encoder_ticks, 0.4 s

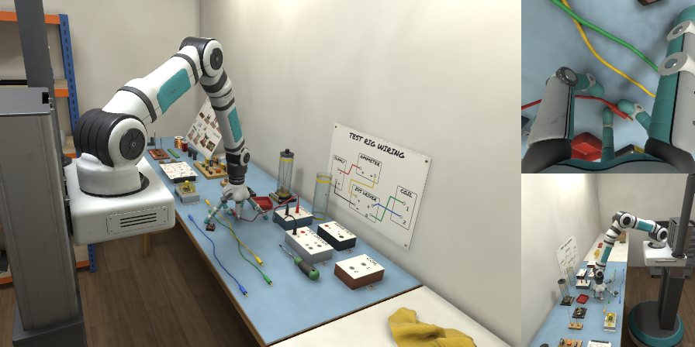R joints -33 57 96 1 26 -42, 513 302 -2, 1 2 -100, 26 96 2, 31, tips 0 -23 131, 111 -37 130, 14 19 132, -14 19 132, -113 -37 129. Torso joints 784. Base. Camera -39 -802 665, 47 80 -36, 87 -48 7
1669,2695,3135,2061,2349,1566,31,0,-23,131,111,-37,130,14,19,132,-14,19,132,-113,-37,129,784,0,0,2048

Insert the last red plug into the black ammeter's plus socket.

1669,2698,3135,2062,2347,1564,23,0,-18,133,113,-37,129,11,15,133,-13,19,132,-113,-37,129,784,0,0,2048
